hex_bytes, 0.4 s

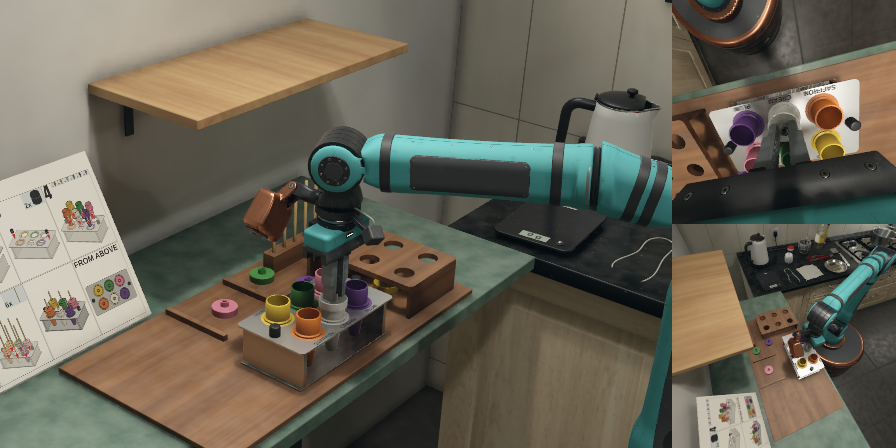R 34 862 1547, 0 100 1, -61 1 -79, 13. Camera 1885, 2 43 90, 100 -4 0

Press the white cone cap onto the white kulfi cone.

8097FC7D4800800800F04
